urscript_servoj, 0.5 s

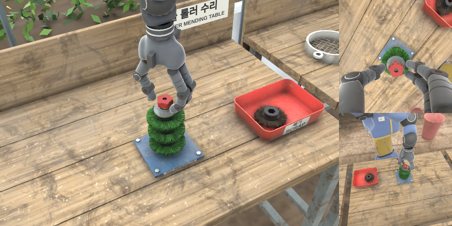R joints 136 18 -133 102 -56 36 -29, 768 -90 185, 1 0 -100, -96 -30 0, 50, tips 0 -37 177, 15 36 178, -15 36 178. Torso joints 541. Base. Camera 245 347 746, 56 -49 -67, -68 -73 -4
servoj([2.3701, 0.3187, -2.3230, 1.7840, -0.9799, 0.6310, -0.5037])
rq_move(171)
set_thumb([0.000, -0.037, 0.177])
set_index([0.015, 0.036, 0.178])
set_middle([-0.015, 0.036, 0.178])
set_torso([0.541])
set_base([0.000, 0.000, 0.0000])

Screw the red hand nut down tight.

servoj([2.4447, 0.2518, -2.4552, 1.8029, -0.8051, 0.6792, -1.4414])
set_base([0.000, 0.000, -0.0002])
